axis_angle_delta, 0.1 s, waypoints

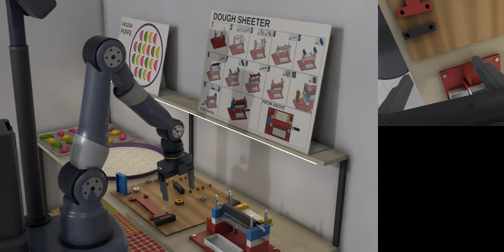R 390 75 945, 13 2 -99, 97 19 13, 95. Base. Camera -227 -1352 1669, 40 87 -31, 91 -42 0

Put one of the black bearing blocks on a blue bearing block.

position: -2.6 4.8 -3.0; rotation: -0.12 0.98 0.12 5.8
base: 0.1 0.1 0.0
